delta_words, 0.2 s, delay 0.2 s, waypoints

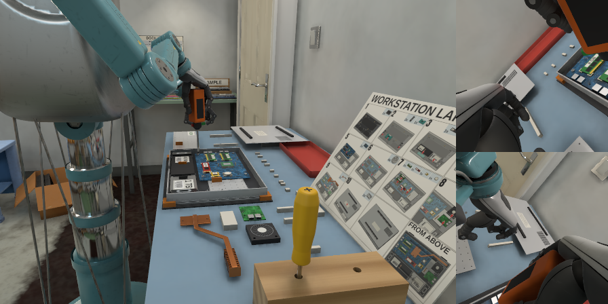R -103 170 1015, 1 100 2, 77 -2 63, 36, tips 15 20 124, 21 70 125, 4 71 125. L -106 259 1152, 0 100 -1, -100 0 -8, 28, tips 16 -17 107, 16 -77 107, 6 -44 74. Base. Camera 348, 0 30 95, 100 0 0

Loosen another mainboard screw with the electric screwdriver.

R right 1 up 10 tipright 1 close 14t503529492i499480494m500490497 L right 1 up 1 near 1 tipaway 0 close 1t500500500i500500500m500500500 B500501500
